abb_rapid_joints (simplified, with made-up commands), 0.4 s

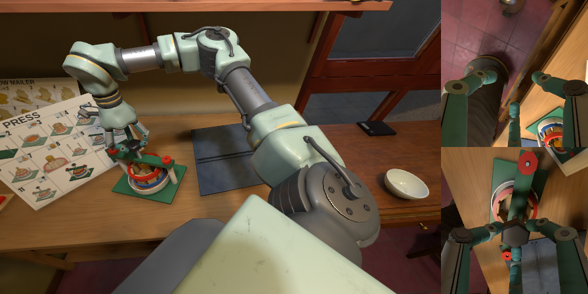R joints 106 31 -102 91 -109 105 -75, 536 -159 211, 0 0 -100, 18 -98 0, 41, tips 0 -28 146, 27 12 146, -22 16 146. L joints 95 54 -82 106 -128 126 19, 472 296 218, 0 0 -100, 98 18 0, 60, tips 0 38 147, 33 -19 147, -33 -19 146. Torso joints 370. Base. Head -49 46. Camera 79 -60 586, 45 -53 -72, -76 -65 0
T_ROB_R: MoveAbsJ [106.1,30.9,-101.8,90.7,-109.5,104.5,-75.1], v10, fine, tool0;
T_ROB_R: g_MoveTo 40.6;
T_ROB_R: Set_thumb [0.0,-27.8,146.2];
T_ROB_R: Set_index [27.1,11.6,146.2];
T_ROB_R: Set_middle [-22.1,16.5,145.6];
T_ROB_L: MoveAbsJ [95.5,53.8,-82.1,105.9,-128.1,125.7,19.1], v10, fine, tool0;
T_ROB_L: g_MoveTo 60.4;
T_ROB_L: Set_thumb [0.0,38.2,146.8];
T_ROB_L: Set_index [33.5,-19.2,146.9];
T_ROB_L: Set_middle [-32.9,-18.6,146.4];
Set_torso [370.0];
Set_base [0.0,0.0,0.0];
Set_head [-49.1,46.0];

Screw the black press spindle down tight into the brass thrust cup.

T_ROB_R: MoveAbsJ [106.8,30.8,-103.0,90.5,-108.3,103.5,-87.1], v20, fine, tool0;
T_ROB_R: g_MoveTo 24.5;
T_ROB_R: Set_thumb [0.0,-16.9,142.3];
T_ROB_R: Set_index [10.1,6.4,139.9];
T_ROB_R: Set_middle [-12.0,6.1,140.2];
T_ROB_L: MoveAbsJ [95.5,53.8,-82.1,106.0,-128.1,125.7,19.2], v10, fine, tool0;
T_ROB_L: g_MoveTo 60.3;
T_ROB_L: Set_thumb [0.0,38.6,146.9];
T_ROB_L: Set_index [33.3,-19.2,147.0];
T_ROB_L: Set_middle [-33.0,-18.8,146.3];
Set_base [0.0,-0.1,0.0];
